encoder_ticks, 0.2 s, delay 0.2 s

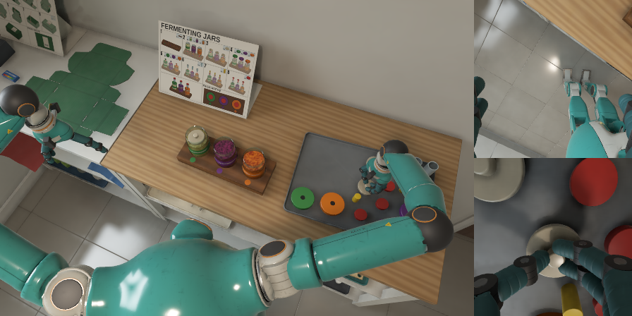R joints 50 111 -74 92 -67 59 -34, 302 -621 34, -1 1 -100, -92 -40 0, 4, tips 0 -11 143, 12 7 144, -12 12 146. L joints 113 81 -69 102 -63 109 -38, 397 272 340, 0 0 -100, 0 -100 0, 126, tips 0 75 145, 12 -74 147, -12 -74 147. Torso joints 479. Base. Camera -73 -181 1088, 46 1 -89, -11 -99 -7
2613,3310,1210,3090,1286,2722,1660,4,0,-11,143,12,7,144,-12,12,146,3336,2964,1265,3208,1337,3284,1619,126,0,75,145,12,-74,147,-12,-74,147,479,0,0,2048

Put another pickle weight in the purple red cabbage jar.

2661,3341,1291,3139,1263,2835,1727,0,0,10,132,12,-6,138,-12,-9,135,3336,2963,1265,3208,1336,3284,1618,126,0,75,145,12,-74,147,-12,-74,147,479,0,0,2048
